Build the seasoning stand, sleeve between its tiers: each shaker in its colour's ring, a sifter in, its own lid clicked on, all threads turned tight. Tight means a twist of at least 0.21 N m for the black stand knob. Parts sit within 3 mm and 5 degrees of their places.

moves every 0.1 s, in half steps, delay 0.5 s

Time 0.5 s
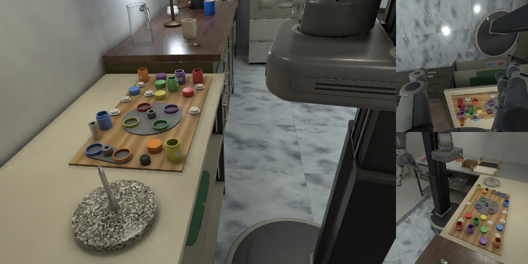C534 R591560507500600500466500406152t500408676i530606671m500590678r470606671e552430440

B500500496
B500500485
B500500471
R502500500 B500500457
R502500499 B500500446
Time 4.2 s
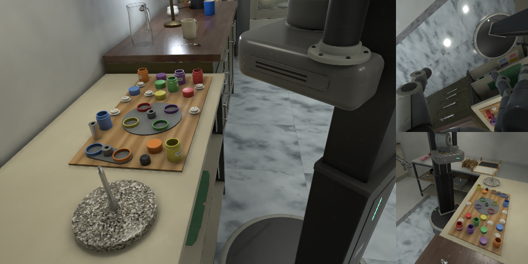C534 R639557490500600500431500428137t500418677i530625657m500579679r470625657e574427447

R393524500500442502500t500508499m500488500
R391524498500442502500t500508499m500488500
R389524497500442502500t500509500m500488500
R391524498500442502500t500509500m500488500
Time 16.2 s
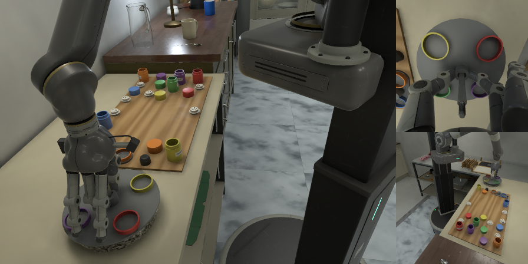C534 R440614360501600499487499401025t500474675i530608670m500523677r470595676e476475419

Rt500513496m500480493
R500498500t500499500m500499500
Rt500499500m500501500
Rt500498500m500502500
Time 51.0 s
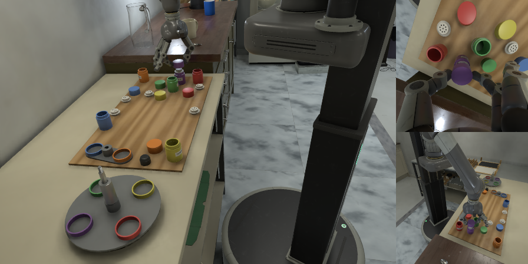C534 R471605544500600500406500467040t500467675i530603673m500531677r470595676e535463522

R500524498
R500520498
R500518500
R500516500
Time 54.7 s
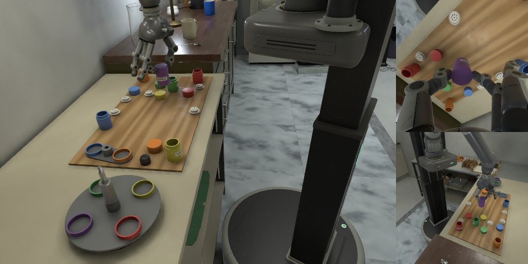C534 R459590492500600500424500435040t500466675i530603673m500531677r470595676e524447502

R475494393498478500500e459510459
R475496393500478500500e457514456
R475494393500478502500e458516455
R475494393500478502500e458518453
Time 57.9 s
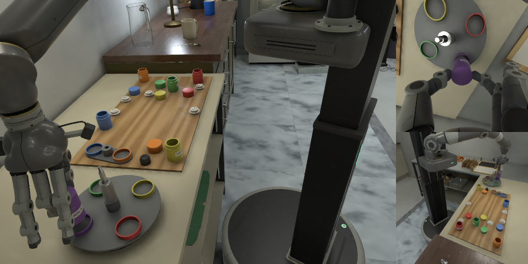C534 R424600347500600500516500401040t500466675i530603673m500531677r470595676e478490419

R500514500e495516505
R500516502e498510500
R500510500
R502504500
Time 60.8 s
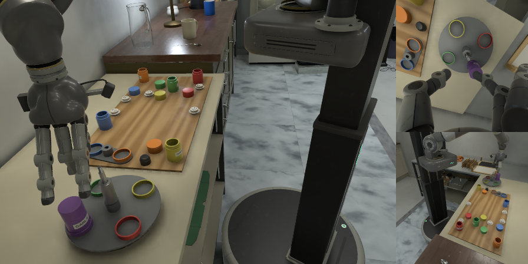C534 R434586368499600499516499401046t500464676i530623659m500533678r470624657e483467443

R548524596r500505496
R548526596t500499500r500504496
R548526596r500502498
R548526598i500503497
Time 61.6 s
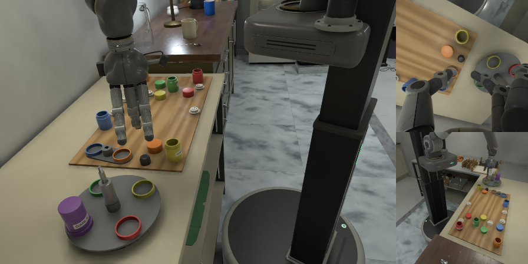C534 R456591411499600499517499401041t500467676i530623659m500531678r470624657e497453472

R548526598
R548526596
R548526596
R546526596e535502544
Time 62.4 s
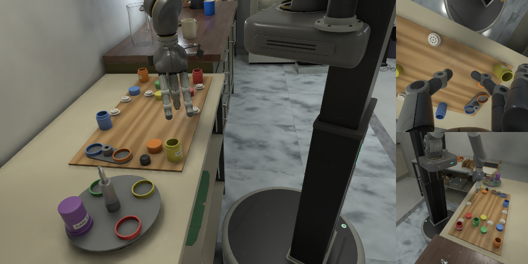C534 R476602451500600499516499401041t500466676i530622659m500531678r470625657e511448489

R507518514
hold
hold
R500518500
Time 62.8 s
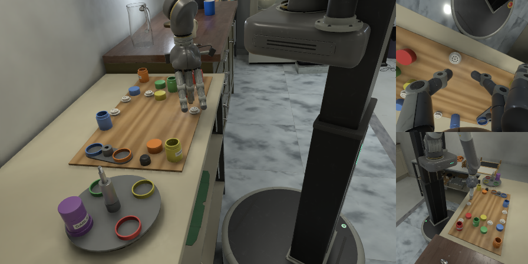C534 R485609469500600499517499401041t500466676i530622659m500531678r470625657e516450498

R500536502
R498540501
R500534500t500504500i500502498m500496500
R500524500t500508500m500493500
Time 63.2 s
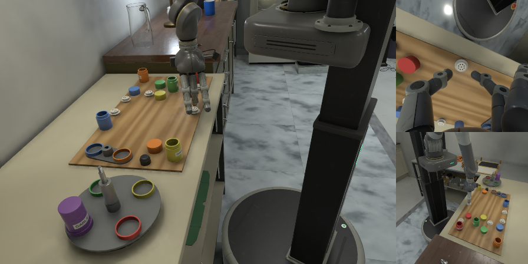C534 R488613473500600499516499401041t500466676i530622659m500531678r470625657e515452500

R500518502t500504499i500502498m500495499r500498501
R500510500t500502500i500503497m500498500r500499500
Rt500505500m500496500r500501499
Rt500504500
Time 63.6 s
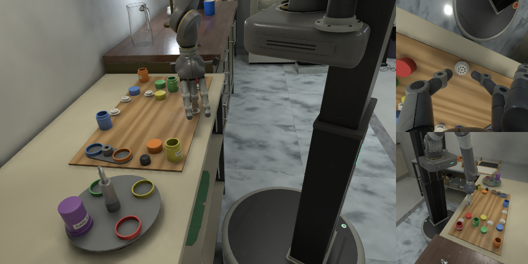C534 R487620474500600499516499401041t500466676i530622659m500531678r470625657e509459501

Rt500501500m500496500
Rt500503499i500503497m500495498r500498502
Rt500505498i500500499m500491497r500494505
Rt500508498i500498502m500490497r500493506
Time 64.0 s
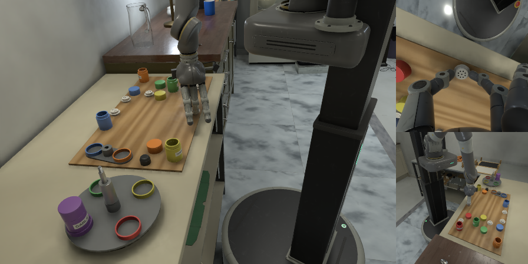C534 R487624474500600499516499401030t500472676i530621660m500526678r470623658e508462502

R500492500t500508498i500497502m500490497r500492506
R499480496t500508498i500497502m500489497r500492506
R496466484t500509497i500497502m500487496r500492506
R495456472i500499500m500486495r500492505
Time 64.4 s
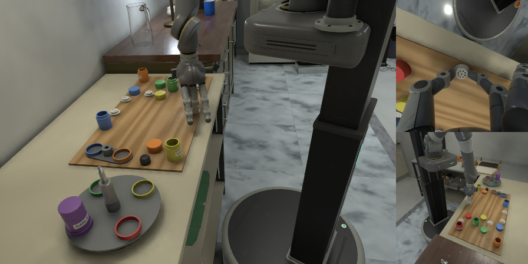C534 R487623474500600499516500401026t500473676i530620661m500523678r470625657e508462502

R488454448t500510497i500501499m500485495r500492505
R484458424t500511496i500501499m500483494r500492505
R481466411r500492505e483486459
R480474404i500503498r500492504e477494461
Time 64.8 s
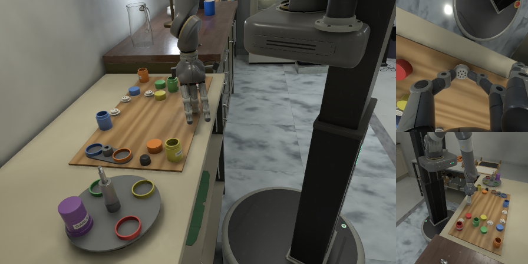C534 R487620473500600499516500401024t500475675i530611668m500522678r470614665e510458499

R480476406i500503498r500493503e475498459
R480478406r500494503e474500456
R480478406e474502456
R478480406e474506456
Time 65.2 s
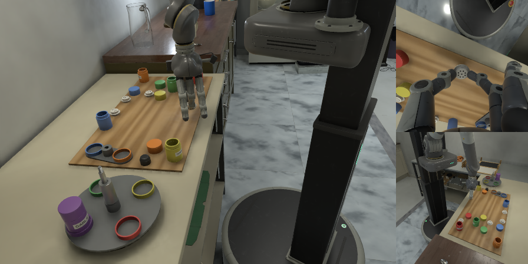C534 R484611460500600500516500401023t500475675i530605672m500522677r470604671e509451491

R478482406e472510456
R480486406e470514455
R484498416
R486510433
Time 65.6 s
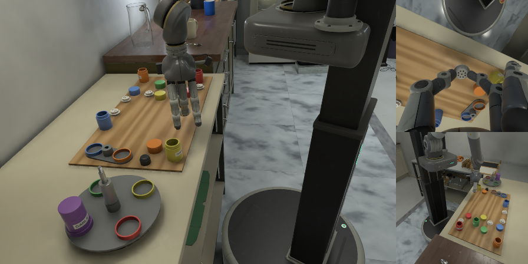C534 R480606439500600500516500401023t500475675i530605672m500522677r470596676e503451481

R489516454
R493518471
hold
R499504498
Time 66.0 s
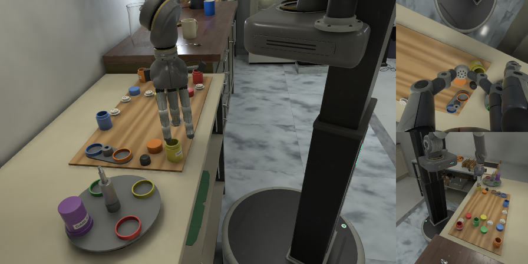C534 R475602418500600500516500401023t500475675i530605672m500522677r470595676e496454471

R500500502
hold
R500500500
R502506500
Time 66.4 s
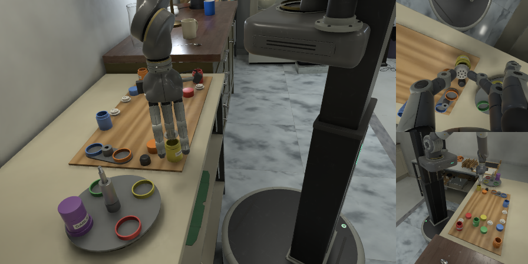C534 R473606409500600500516500401023t500475675i530605672m500522677r470595676e492458466

R502512500498500500500
R500516500
R500516502
R502514500
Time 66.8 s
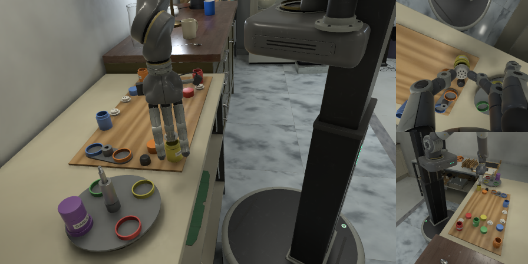C534 R473606409500600500516500401023t500475675i530605672m500522677r470595676e492458466

R500510500t500508498i500502498m500487496
R500506500t500503499i500501499m500496499
R500504500t500499500i500501500m500501500
Rt500498500m500502500
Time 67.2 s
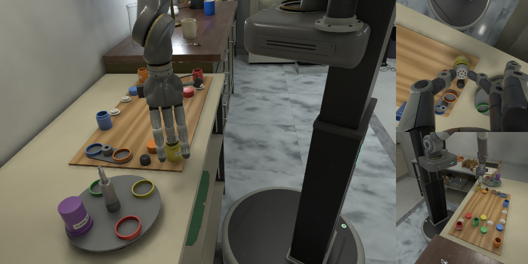C534 R473608409500600499516499401023t500475675i530605672m500522677r470595676e491459466

Rt500497500m500503500
Rt500496500m500504500
Rt500494500i500511493m500507500r500515492
Ri500513491m500505500r500517491
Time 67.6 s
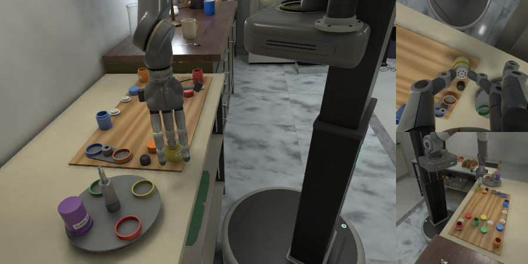C534 R473611409500600499516499401024t500475675i530602674m500522678r470595676e489461465

Rt500497500i500514489r500516490
R500494500i500509492r500515489
R500478502i500509492r500513490
R499462512t500493500i500509492m500507500r500510492
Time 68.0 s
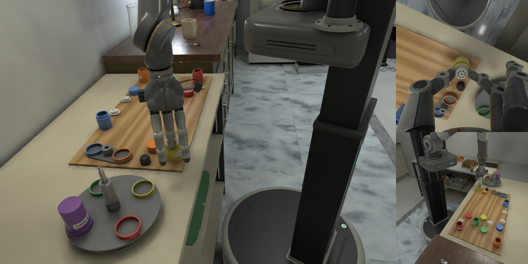C534 R473611409500600499516499401030t500472676i530604672m500525678r470595676e489461465

R493454535t500490500i500507494m500510500
R487458561i500503497
R480474588500500498500i500505496r500501499
R478492604e534496570
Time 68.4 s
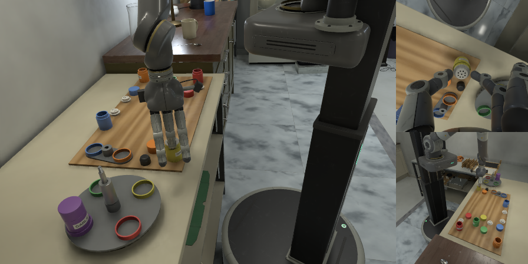C534 R473610409500600499516499401039t500468676i530616664m500530678r470614665e489461465

R477504610e532504570
R475508609e530506563
R476508607502500500500e529508559
R476510607
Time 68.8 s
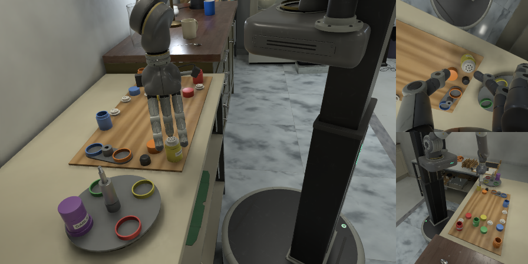C534 R471601419500600499517499401057t500459676i530620661m500539678r470624657e499453476

R477510608
R477508610
R477508608
R477510608
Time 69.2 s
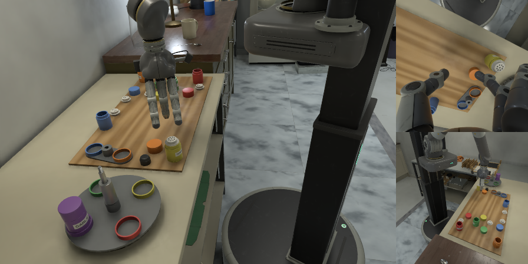C534 R466601440501600499517498401059t500458676i530623659m500540678r470624657e504453487

R475510609
R475510609
R477512608e524532545
R477518599e519536542
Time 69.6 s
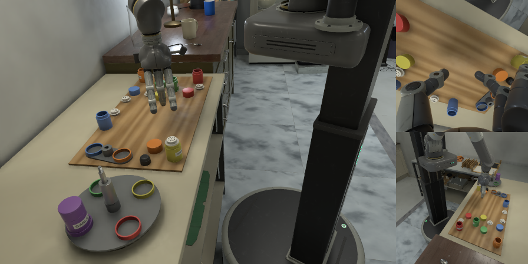C534 R461603467501600499517499401059t500458676i530623659m500540678r470624657e513457502

R481526584e507536531
R487532563e499534522
R490532541e496528516
R494524523e494518507
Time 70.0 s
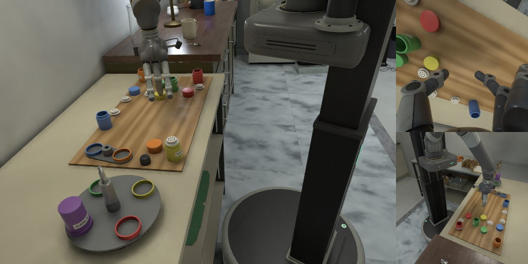C534 R456606491501600499517499401059t500458676i530623659m500540678r470624657e518463513

Re498506501
hold
hold
hold
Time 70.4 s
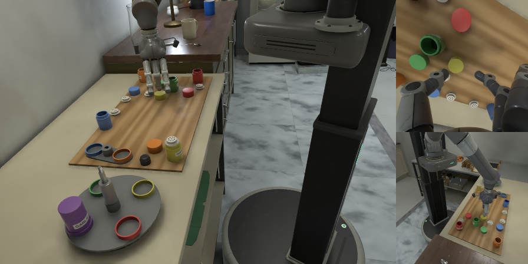C534 R452612507501600499517499401059t500458676i530623659m500540678r470624657e519472519

R500520500
R500536498
R499540498
R498534500t500504500m500496500
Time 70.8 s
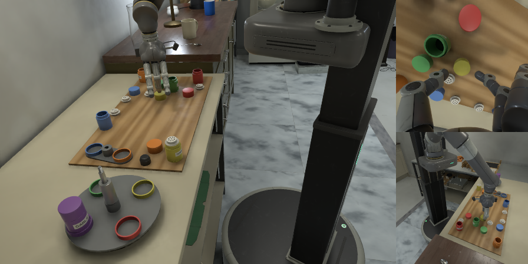C534 R452614509500600499517499401059t500458676i530623659m500540678r470624657e519473519

R500528500t500511500m500488500
R500520500t500506499i500500499m500490498r500498502
R500510500t500502500i500502498m500499500r500501500
Rt500505499i500502498m500493499r500500501
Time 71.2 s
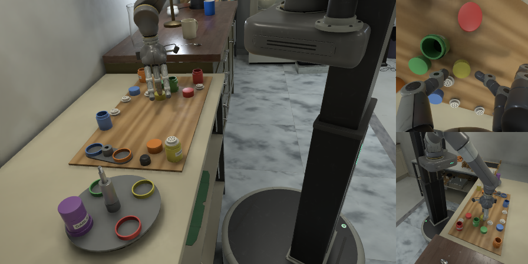C534 R452618509501600499517499401059t500458676i530623659m500540678r470624657e517475519

Rt500516496i500500499m500477494r500496504
Rt500525492i500496503m500463486r500493506
Rt500527491i500494505m500461484r500493506
Rt500527491i500495504r500492506
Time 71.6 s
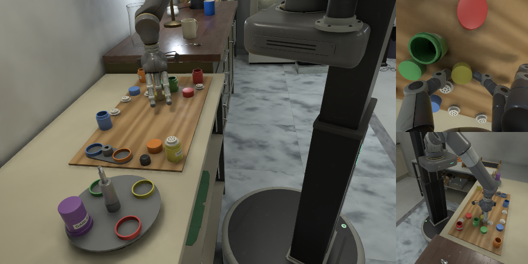C534 R452624509501600499517499401045t500464676i530622659m500532678r470624657e514480519

R500498500t500526492i500496503m500463485r500492506
R500490498t500524492i500496503m500464486r500492506
R501480494m500465486r500492505
R504466483t500523493m500466487
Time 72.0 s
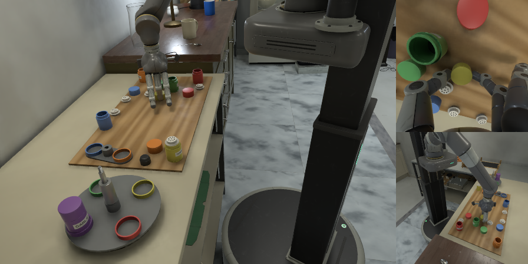C534 R452624509500600499517499401041t500466675i530615665m500530677r470620661e514480519

R508458467i500498501
R512456441t500522493r500495503e503456478
R518462418m500467487r500494503e497456470
R519472406i500497502e487460462
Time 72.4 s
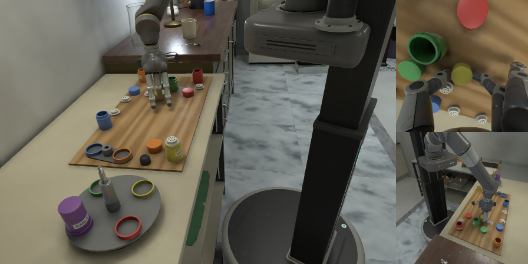C534 R452623509500600500517499401040t500466675i530610669m500530677r470610669e515478519

R520480402e481466458
R522482402500500500500i500497502r500496501e481470458
R522482402i500499500r500496502e480472458
R522482402e478476455
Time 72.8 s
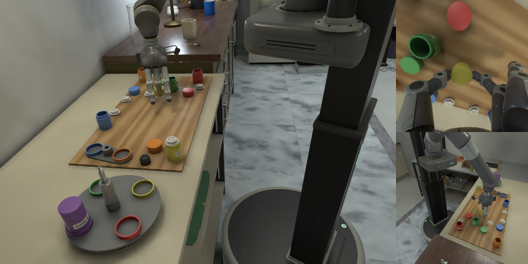C534 R453615501500600500517500401040t500466675i530607671m500530677r470605672e516471516

R523484401i500499500r500498501e477478453
R522484402i500496502e477480453
R522482402e477484453
R520482402i500495502
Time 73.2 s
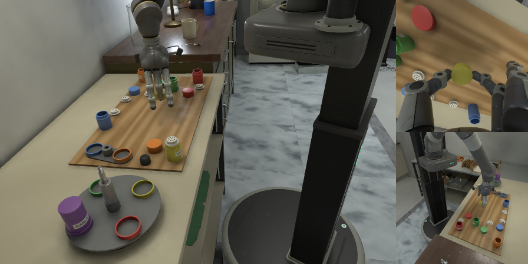C534 R458610480500600500516500401040t500466675i530605672m500530677r470598675e512463507

R522484402
R522484404i500497501
R522482402i500497501
R522486402
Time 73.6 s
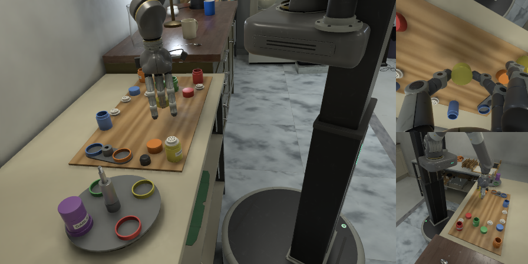C534 R463606456500600500516500401040t500466675i530602673m500530677r470594676e506456493

R522492404
R519502414
R515512430
R512520453e474522473
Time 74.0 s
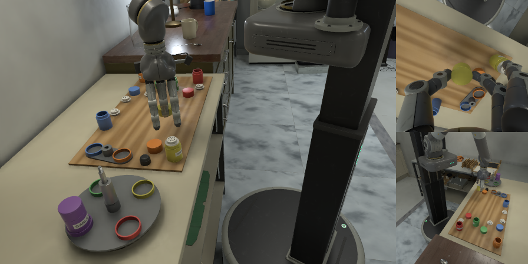C534 R467603437500600500516500401040t500466675i530597675m500530677r470594676e502454484

R506520475
R501512488
R501502496
hold
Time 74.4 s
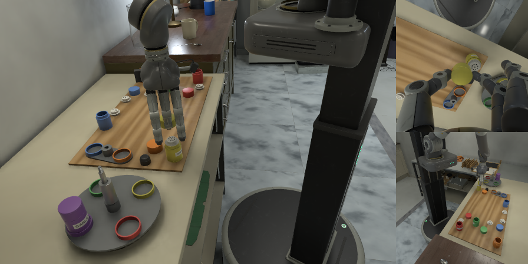C534 R471601417500600500516500401040t500466675i530595676m500530677r470594676e496453471

hold
R500512502499500498500
R500524502
R500526500
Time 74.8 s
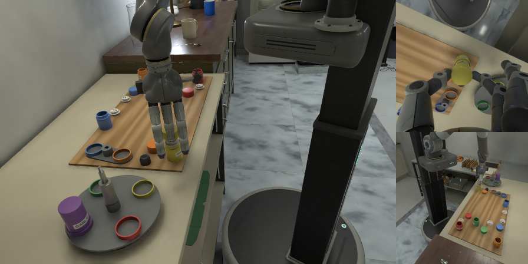C534 R473605409500600500516500401040t500466675i530595676m500530677r470594676e492457466

R500524500
R500520500
R500518500
R500516500
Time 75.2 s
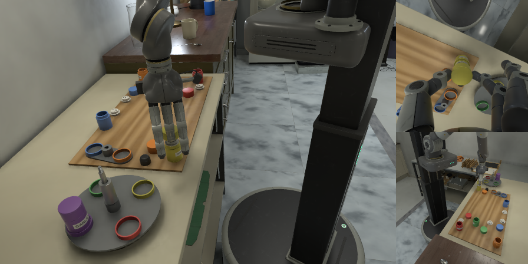C534 R473606409501600500516499401040t500466675i530595676m500530677r470594676e491458467

R500514500
R500516500
R500518500
R500518500t500523493m500466487
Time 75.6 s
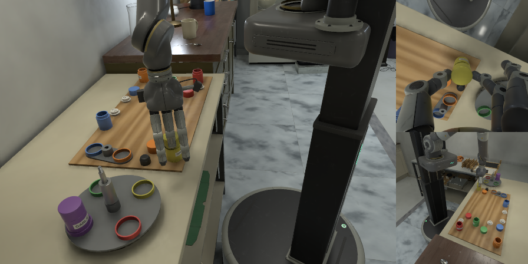C534 R473611409501600499517499401040t500466675i530595676m500530677r470594676e489462466

R500516500t500524492m500464486
R500506500t500526492m500462486
R500494500
R500486500
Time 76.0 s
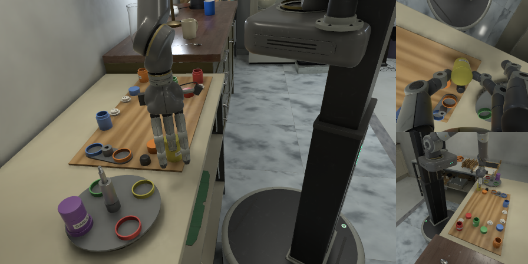C534 R473613409501600499516499401040t500466675i530595676m500530677r470594676e487463464

R500480502
Rt500524492m500463485
R502496500t500522493m500465486
hold
